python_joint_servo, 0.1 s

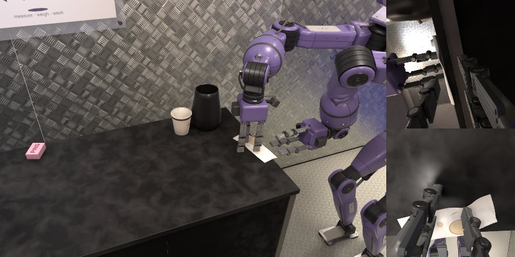R joints 120 47 -79 68 95 -88 65, 716 -55 892, 0 0 -100, -29 -96 0, 38. L joints 136 8 -139 116 26 -115 -105, 579 -52 857, 100 0 0, 0 0 -100, 35. Torso joints 334. Camera 1194 672 1536, -30 -77 -57, -93 36 1
right.servo_j([2.095, 0.817, -1.379, 1.195, 1.651, -1.534, 1.130])
right.gripper.move(0.038)
left.servo_j([2.369, 0.133, -2.435, 2.024, 0.454, -2.009, -1.828])
left.gripper.move(0.035)
torso.move(0.334)

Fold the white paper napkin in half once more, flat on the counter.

right.servo_j([2.093, 0.793, -1.369, 1.153, 1.643, -1.541, 0.945])
